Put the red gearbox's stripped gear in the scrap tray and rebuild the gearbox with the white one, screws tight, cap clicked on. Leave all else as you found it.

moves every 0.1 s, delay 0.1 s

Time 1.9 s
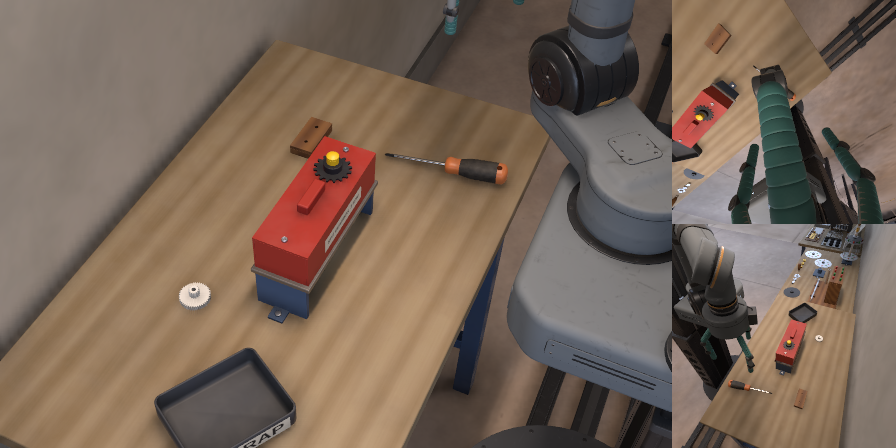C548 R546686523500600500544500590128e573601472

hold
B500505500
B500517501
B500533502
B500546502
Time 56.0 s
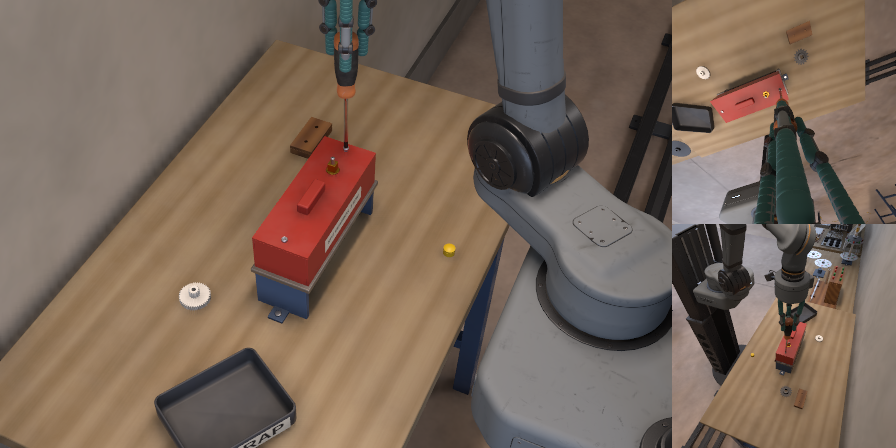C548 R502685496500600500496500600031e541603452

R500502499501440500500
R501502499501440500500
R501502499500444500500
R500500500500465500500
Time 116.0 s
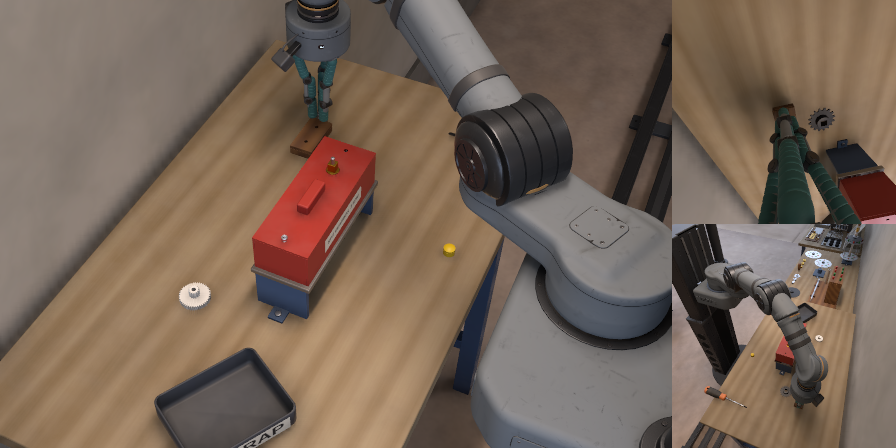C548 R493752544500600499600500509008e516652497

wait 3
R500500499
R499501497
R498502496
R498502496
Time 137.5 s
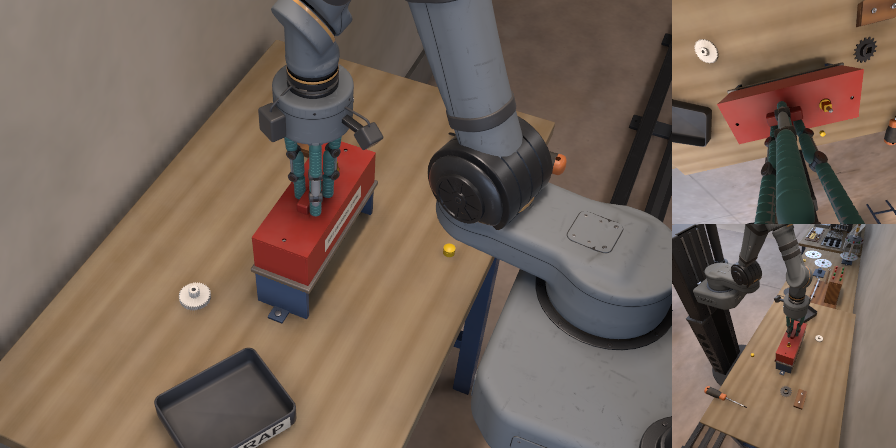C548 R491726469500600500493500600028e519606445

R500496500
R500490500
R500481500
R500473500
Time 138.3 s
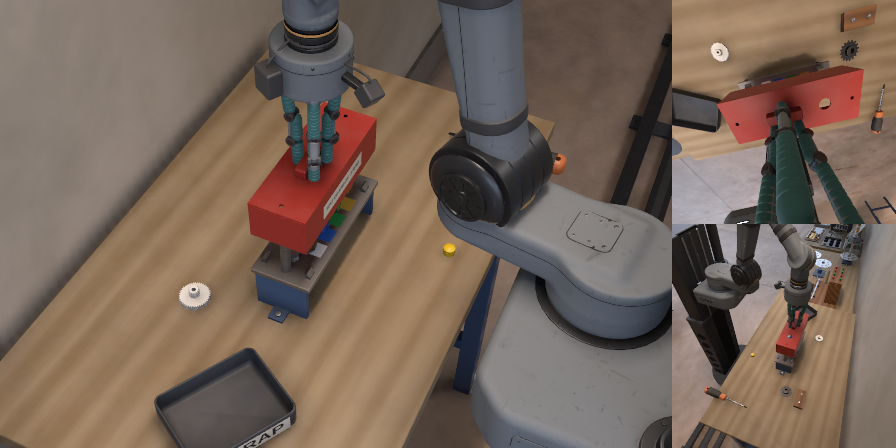C548 R491707469500600500493500600028e528602437

R487477510
R476493516
R467508521
R464519523
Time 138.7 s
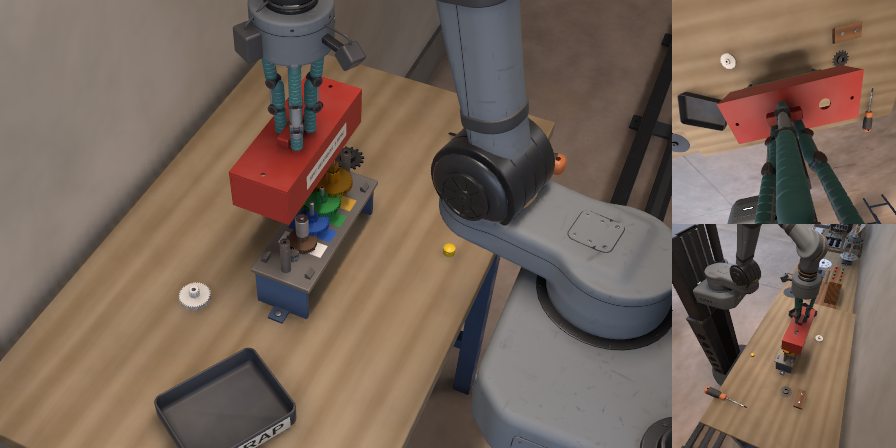C548 R484700475501600499494501600028e527603439

R466528522
R470534520
R472537518
R472538518
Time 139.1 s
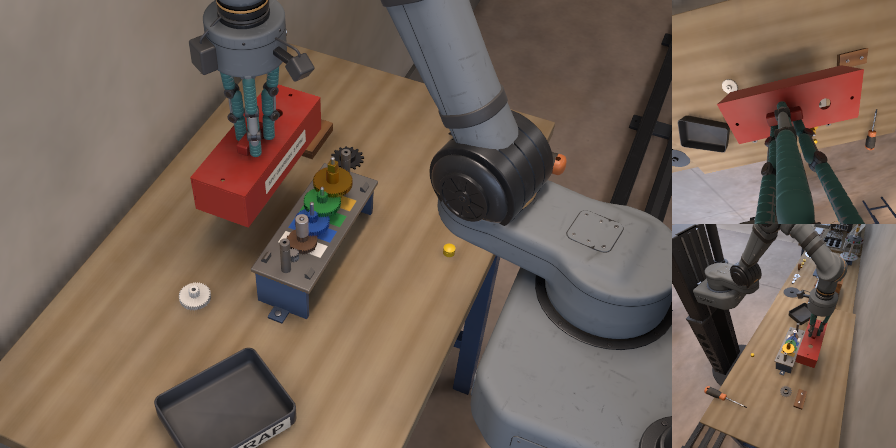C548 R470713484501600499493501600028e511611450

R472539518
R473539518
R477539515
R482538512
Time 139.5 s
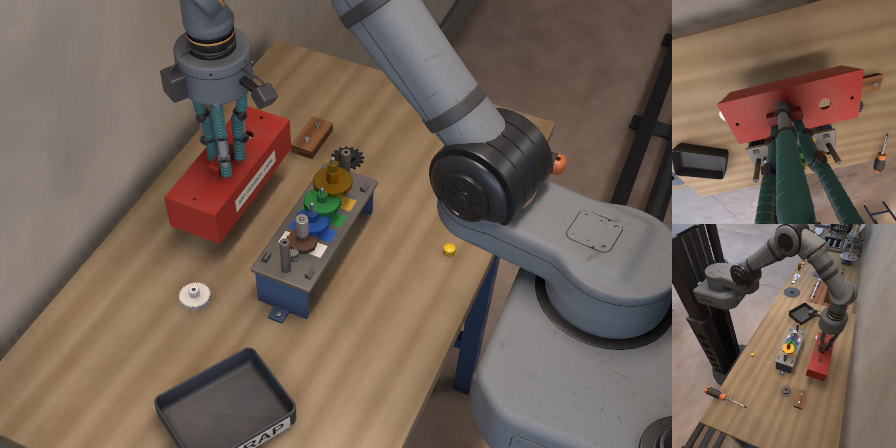C548 R457733492501600499493501600028e495628462

R490530507
R497521502
R501512500
R501507499500500500514
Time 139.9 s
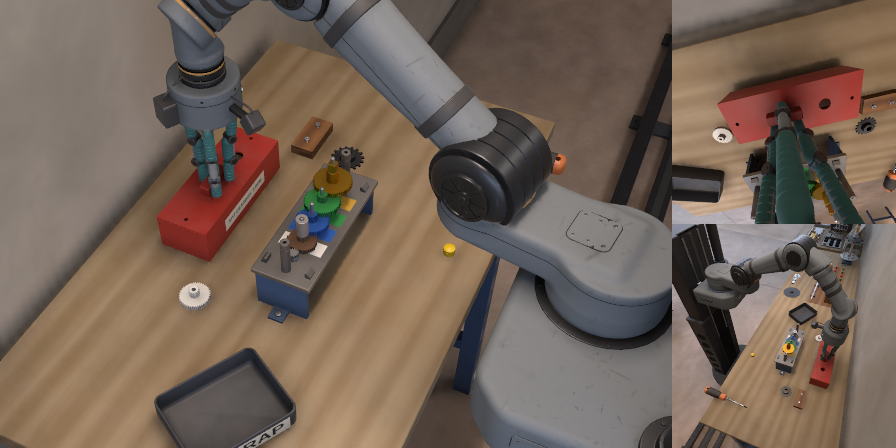C548 R454743494500600500493500600028e492634465

hold
hold
R500500500
hold
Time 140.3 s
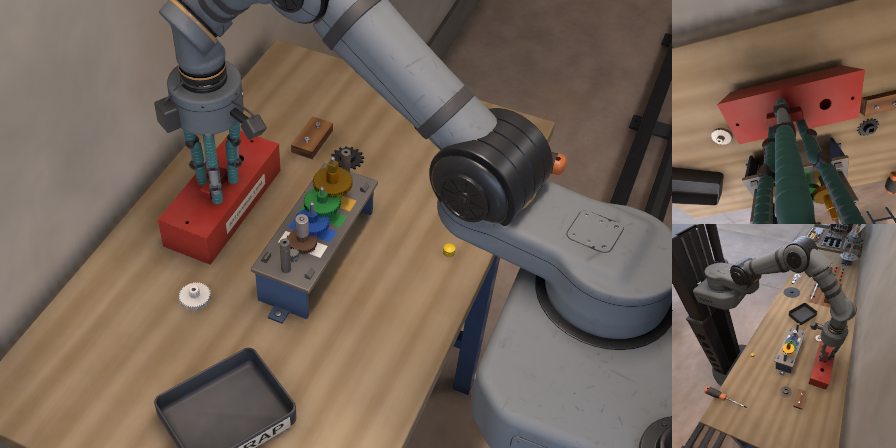C548 R454744494500600500493500600042e491635465

hold
hold
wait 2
R500492500
R501484500500500500488
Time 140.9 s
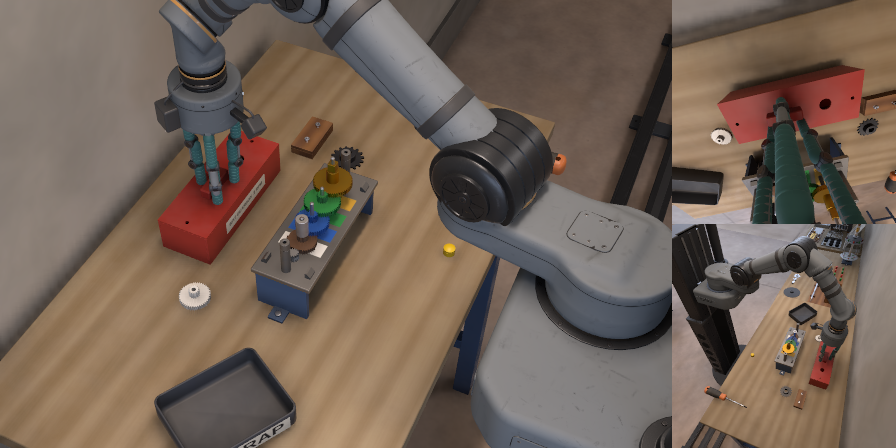C548 R454744494500600500493500600042e491635465

R506475499
R513470497
R526470495500500500500
R538474493
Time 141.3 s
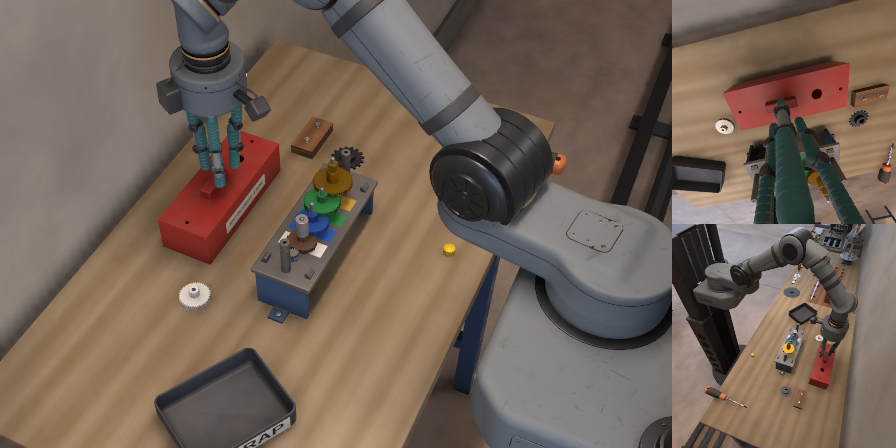C548 R457734494500600500493500600030e496628463

R544475492
R545476492
R546476492
R545476492
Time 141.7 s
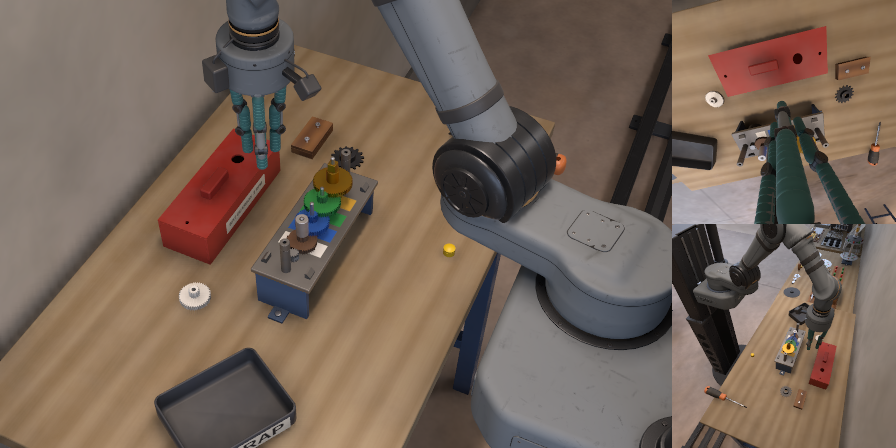C548 R475723490499600501493499600030e510614457

R543477492
R538481493
R528491495
R517502497
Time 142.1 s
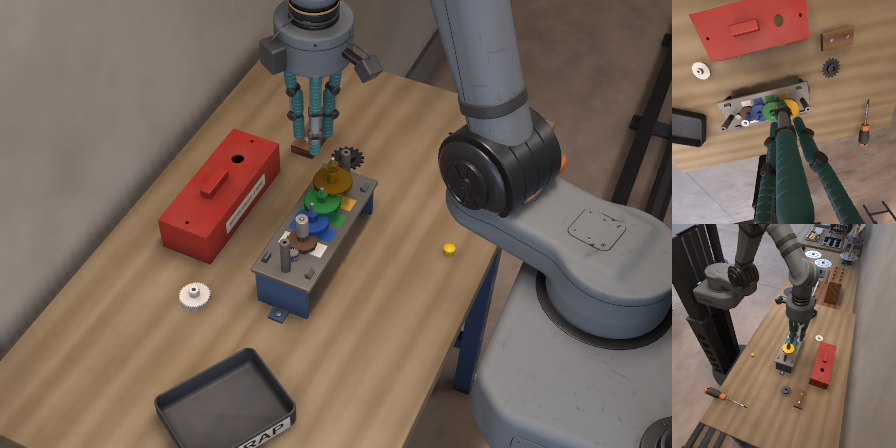C548 R493713486499600501493499600030e526605450

R508510499
R502514500
R500510500
hold
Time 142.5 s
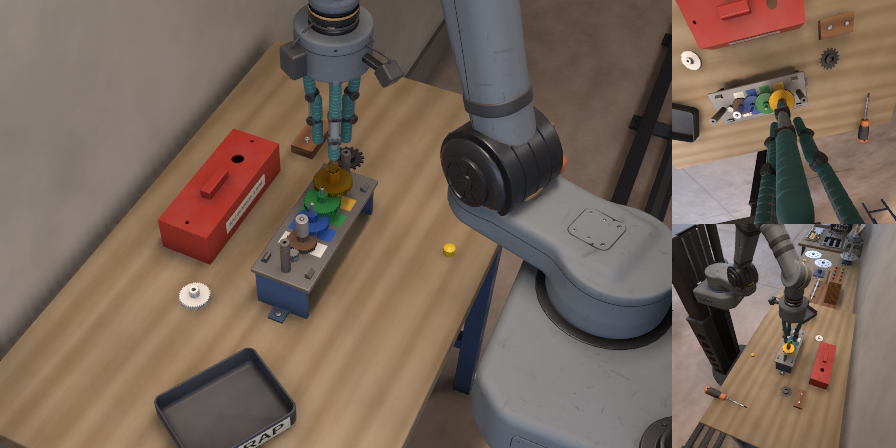C548 R498717486500600500493500600030e527605451

hold
hold
hold
hold
hold
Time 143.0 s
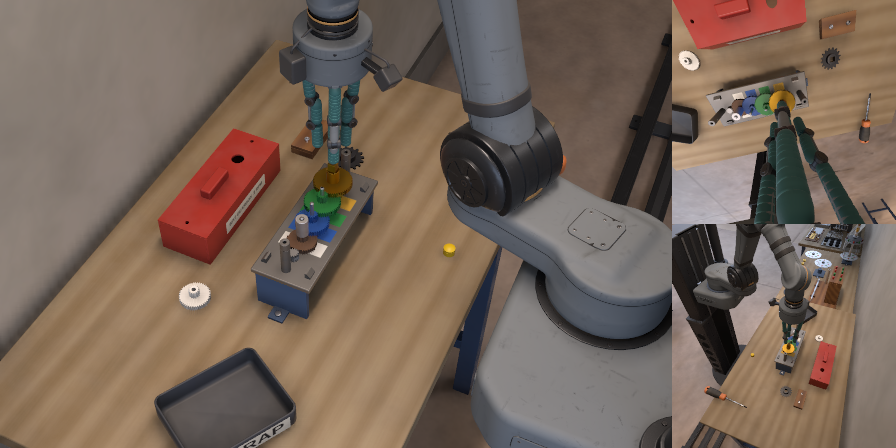C548 R498717486500600500493500600030e527605451

R500507500
R501515500
R500524500
R500528500
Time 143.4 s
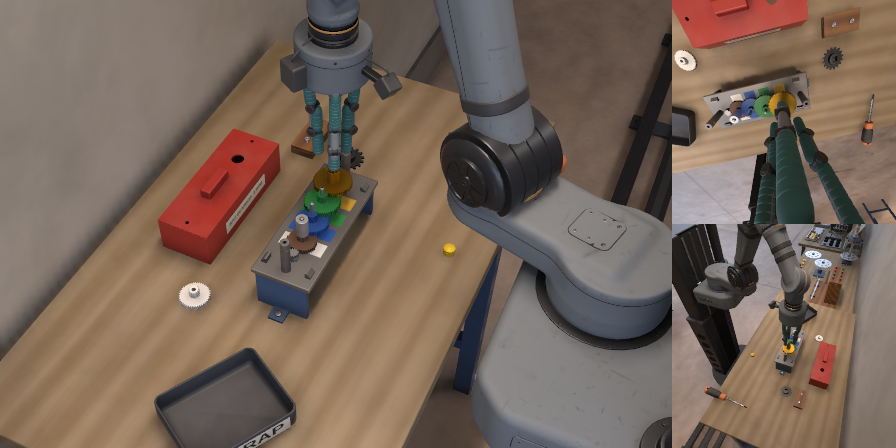C548 R498723486500600500493500600030e524607454

R500524500
R500515500501500500479
R500507500
R500502500
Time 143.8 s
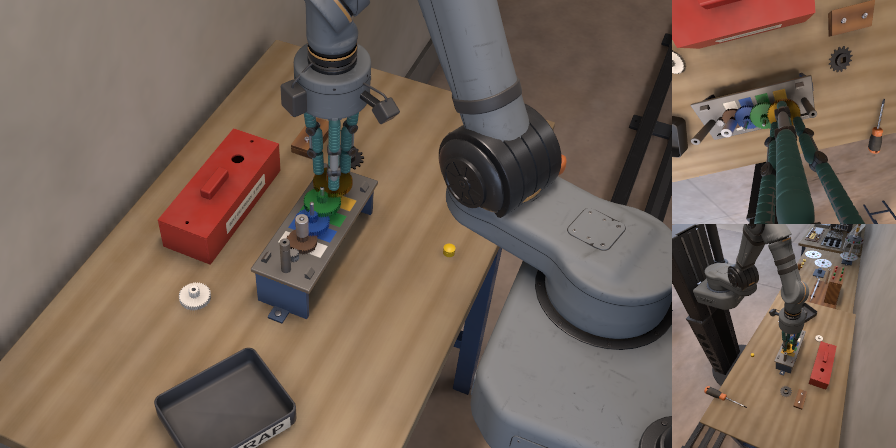C548 R498730485500600500493500600026e520610458

hold
hold
R500493500
R500484500
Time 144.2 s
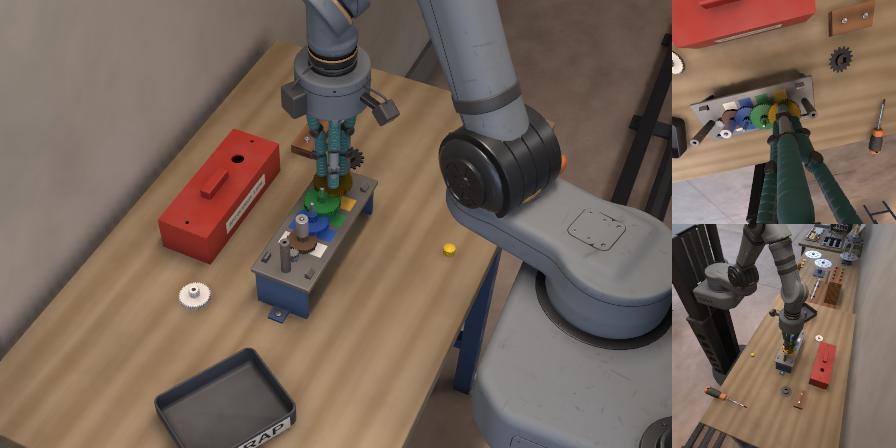C548 R498730485500600500493500600017e521609457

R500471500
R501462500
R505466501
R511476501
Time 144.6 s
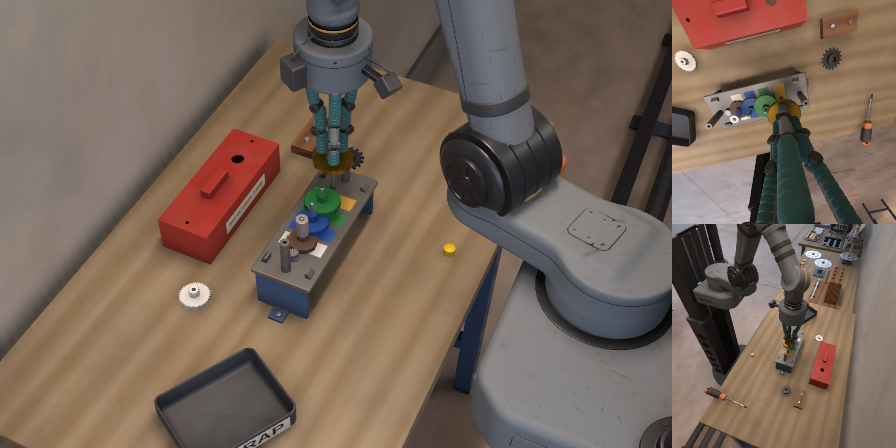C548 R498717485500600501493499600017e526606452

R521491503e514496494
R531506503e512498500
R533522503
R532534504
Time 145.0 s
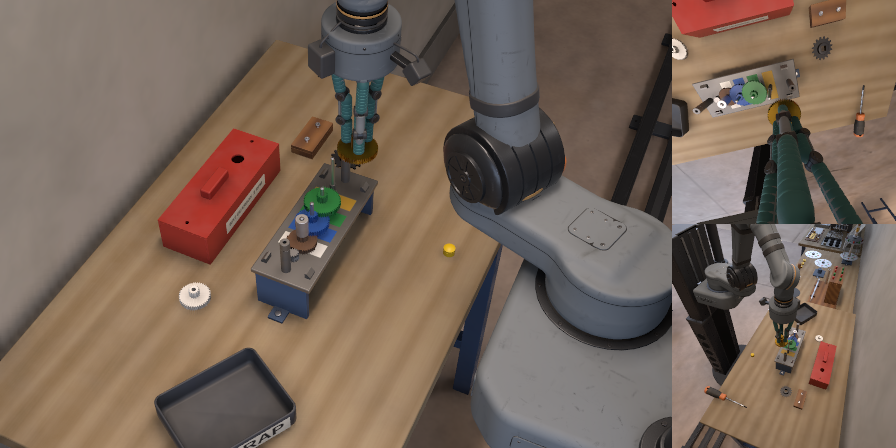C548 R508716486500600500493500600017e532604449

R529541504
R527543503
R526543502
R525542502
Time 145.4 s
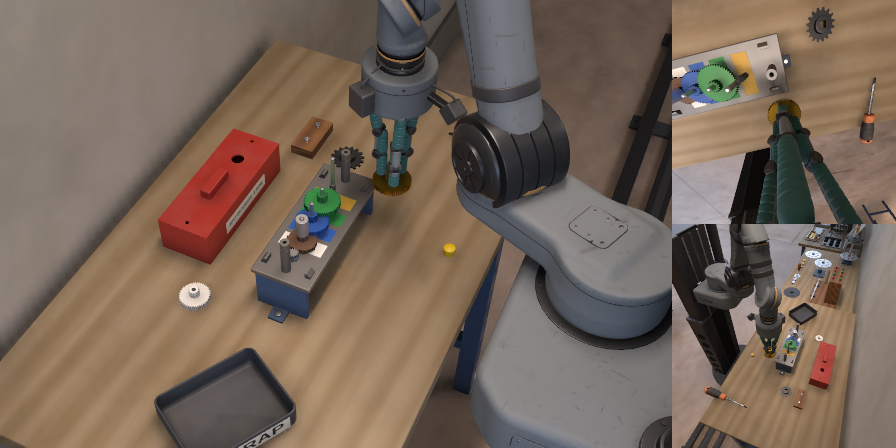C548 R521735488500600500493500600017e532607461

R523541502
R519537502
R511528501
R503518500
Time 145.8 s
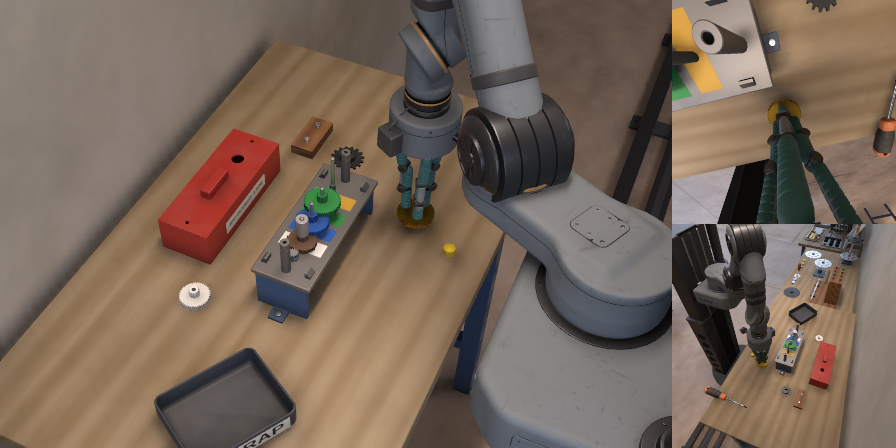C548 R530753488500600500493500600017e532619481

R500511500
R500507500500500500512
Re501503491
R500500500
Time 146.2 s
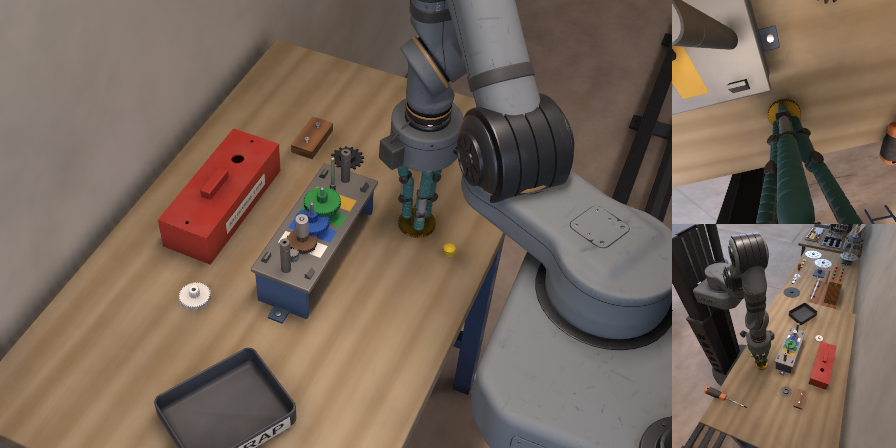C548 R530757489500600500493500600020e531624486

hold
hold
hold
hold
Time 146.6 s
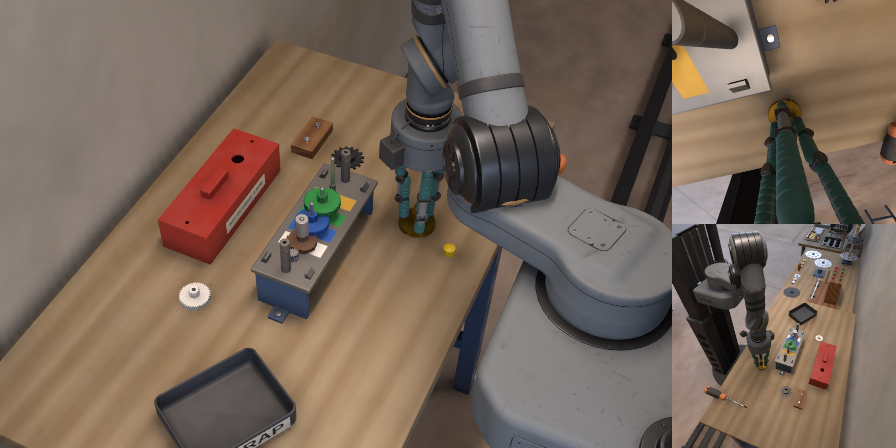C548 R530757489500600500493500600029e531624483

hold
hold
hold
R500492500
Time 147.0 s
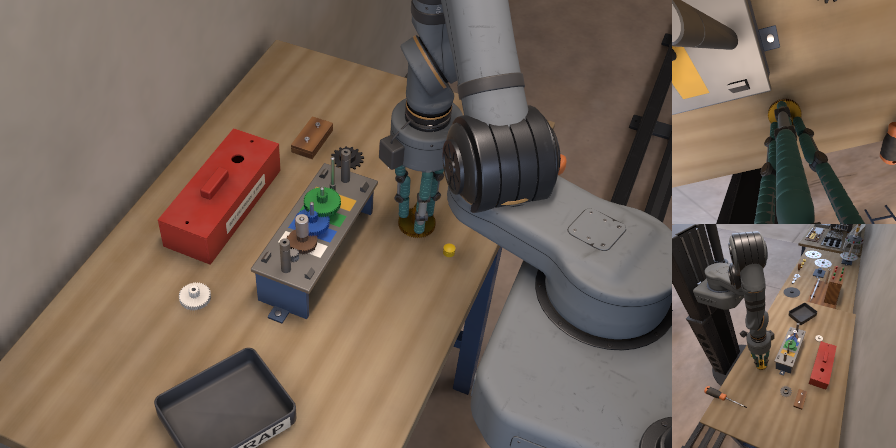C548 R530757488500600500493500600029e531624483

R500483500500500500495
R498470499
R494461498e503471458
R484458495e496474448
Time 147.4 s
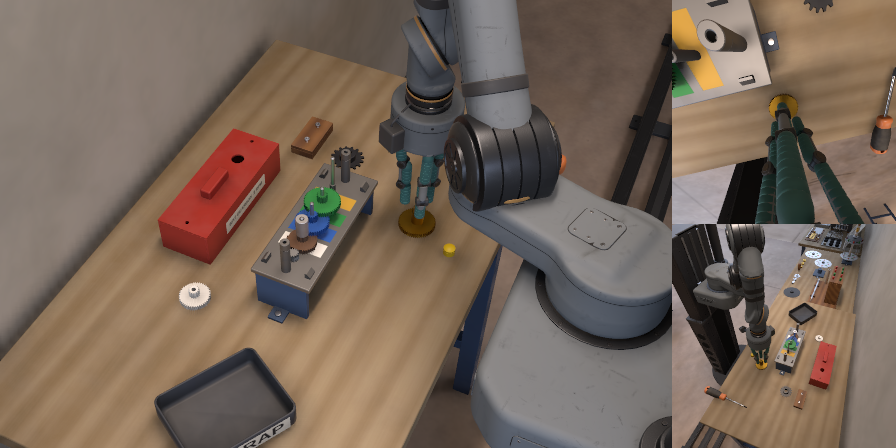C548 R530747488500600500493500600024e532617477

R473460491e489479448
R467461489
R466461489
R464463489
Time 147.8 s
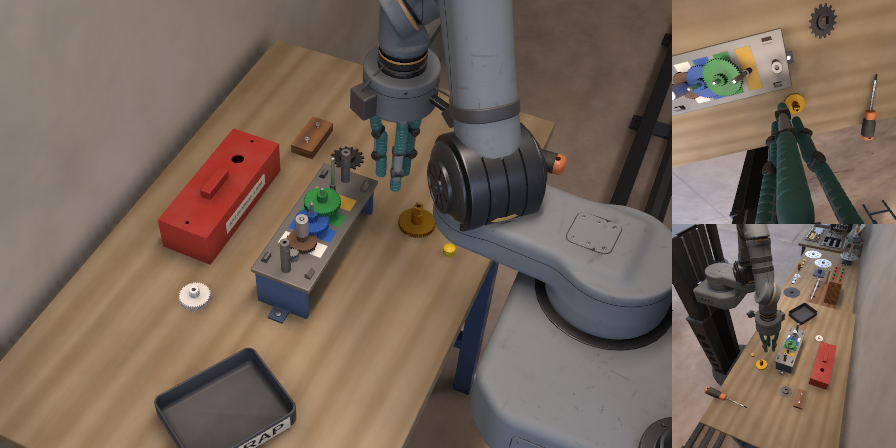C548 R518729485500600501493499600024e529608455

R462467489
R460477488
R460488488
R468505490
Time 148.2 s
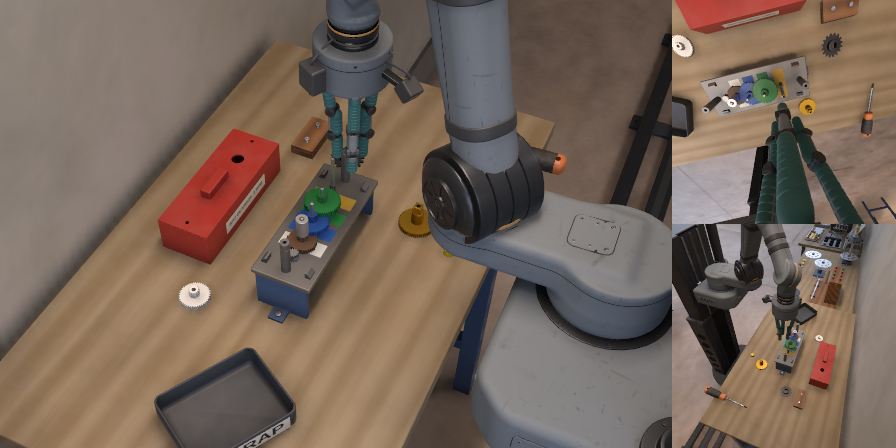C548 R502717480500600501493499600024e525604442

R479520494
R490532498
R497537499
R500530500
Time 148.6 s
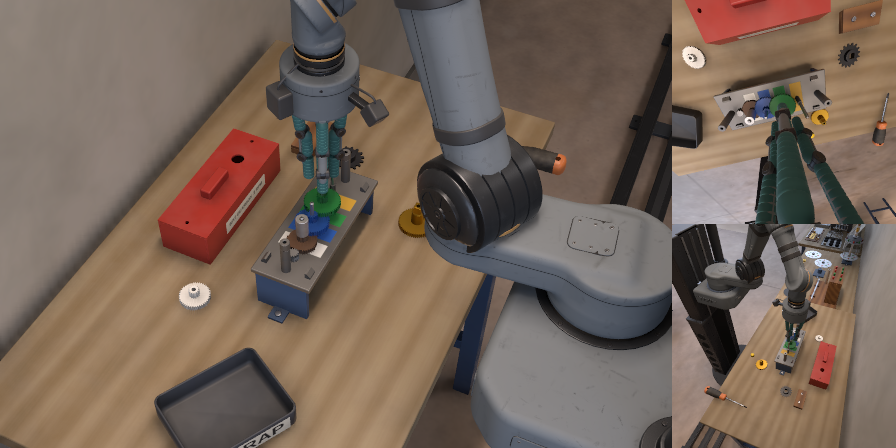C548 R494726478501600500493500600024e517608445

R501519500500500501482
R501509500
R501503500
hold
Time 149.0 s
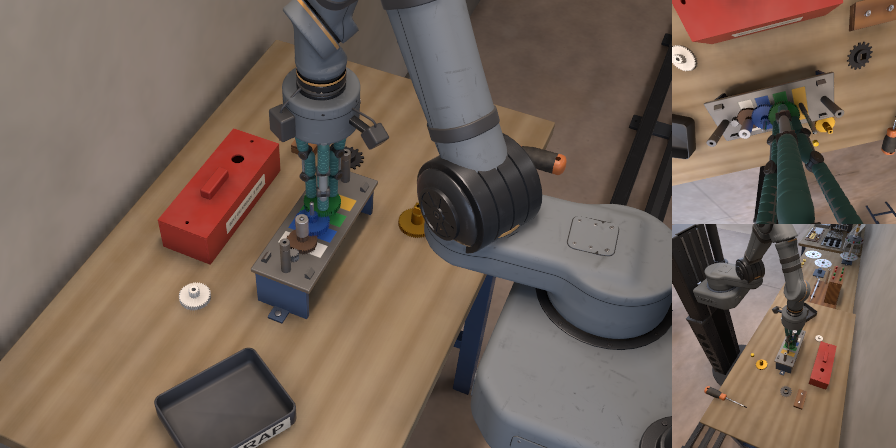C548 R494734478500600500493500600015e513612450

hold
R500500500
hold
hold
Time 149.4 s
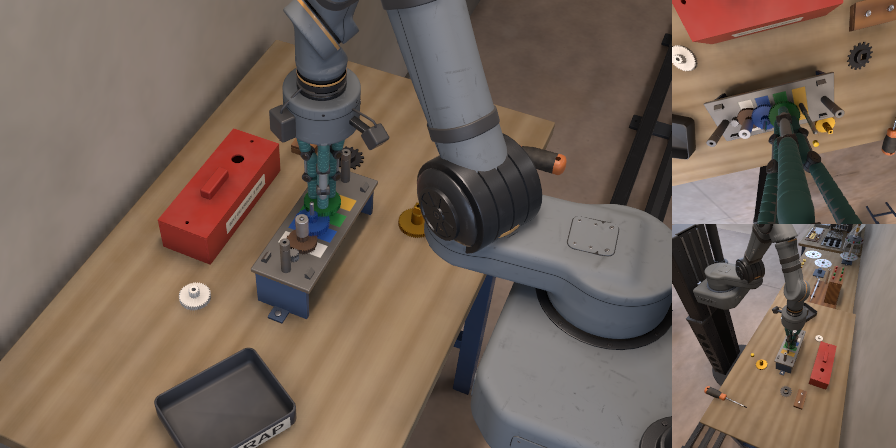C548 R494734478500600500493500600011e513612450

hold
R500493500
R500483500
R500471500
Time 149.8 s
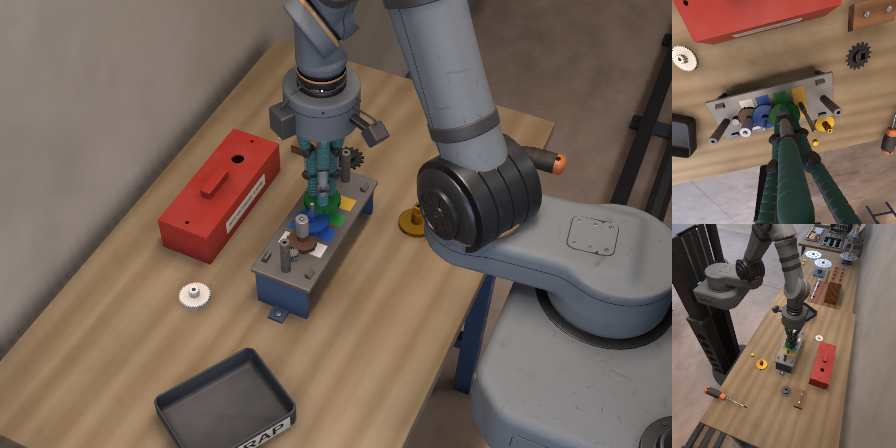C548 R494732478500600500493500600011e514611449

R500462500
R502463500
R506471499
R514486498
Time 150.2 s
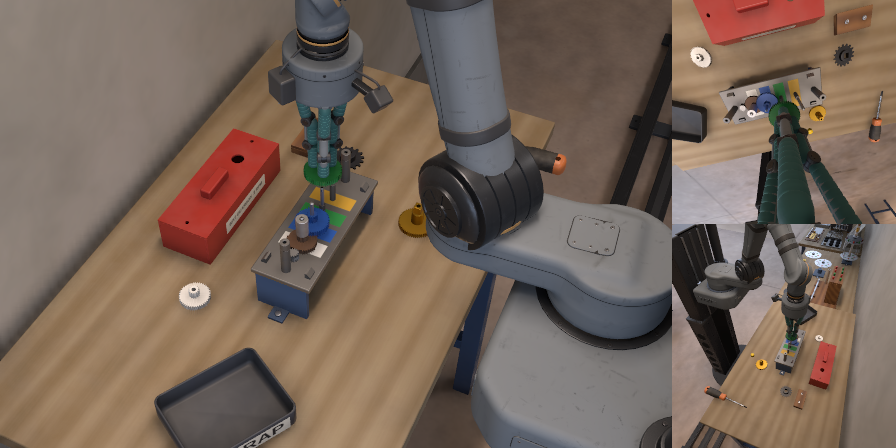C548 R495717477500600500493500600011e521606441

R523502496
R529519495
R531532495
R529541496
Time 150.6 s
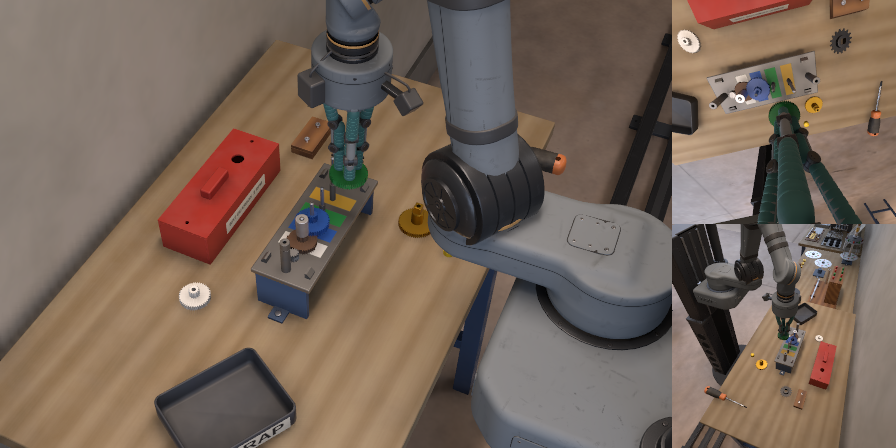C548 R505720475499600500493500600011e526604439

R526544496e492514526
R525545496e492519528
R523544495e495525530
R521543496e499531528
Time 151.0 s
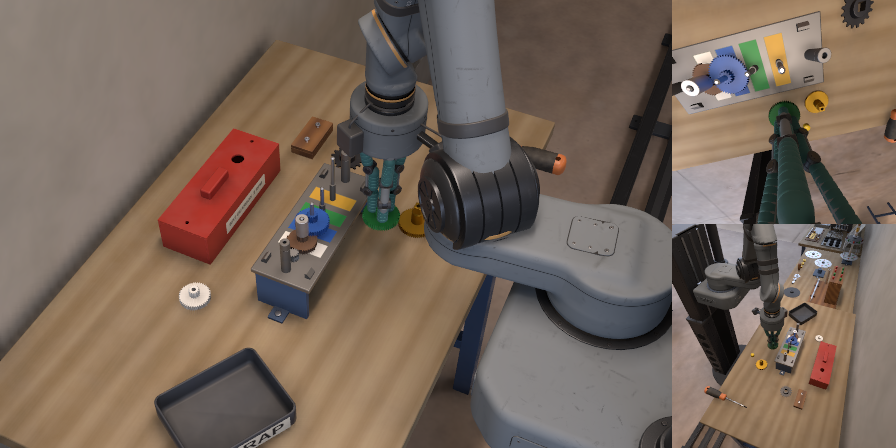C548 R516740473499600499493501600011e524610452

R518540497e501531525
R510531498
R503521500
R501512500
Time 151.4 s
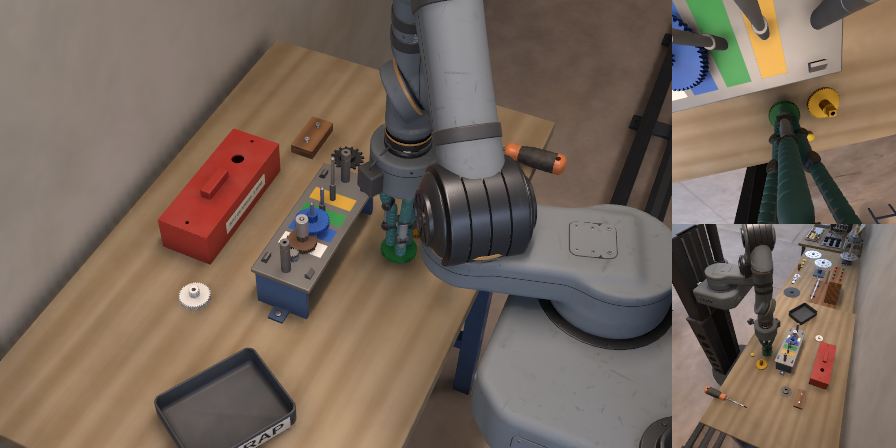C548 R522755472500600500493500600011e524622463

R500507500501499500513
R500502500
R500500499500500500500
hold
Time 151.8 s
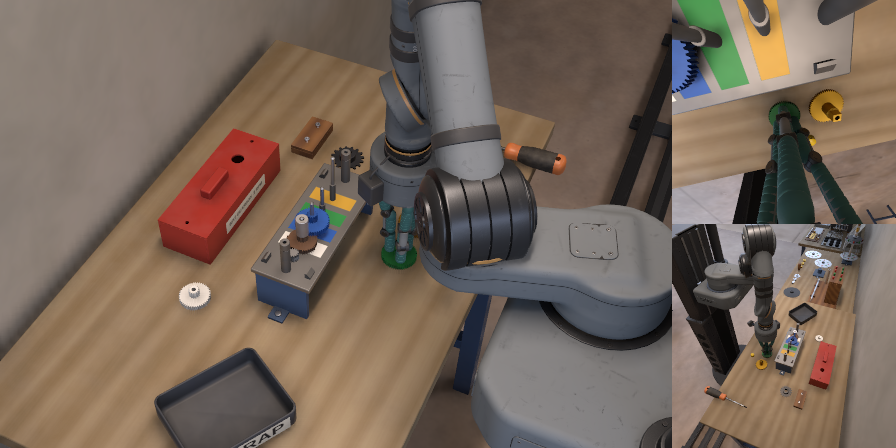C548 R523758472500600501492499600018e524625464

hold
hold
hold
hold
R500492501
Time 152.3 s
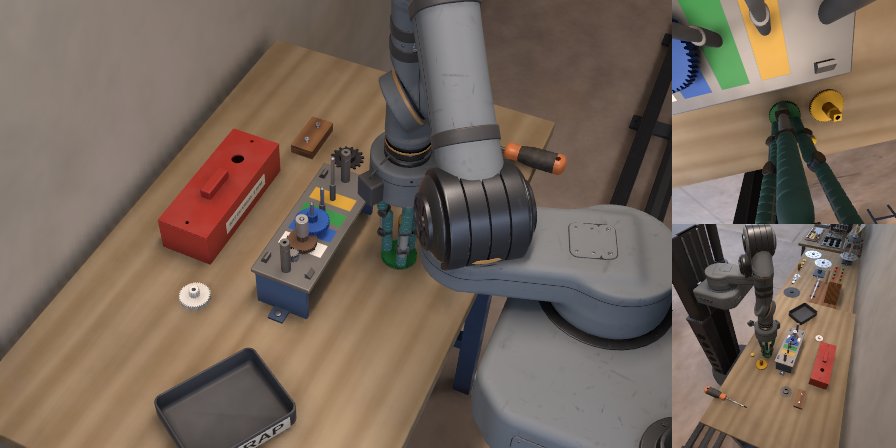C548 R522758472500600500493500600024e524625464

R499483500500500500503
R494472498e501481461
R487463497
R479458493
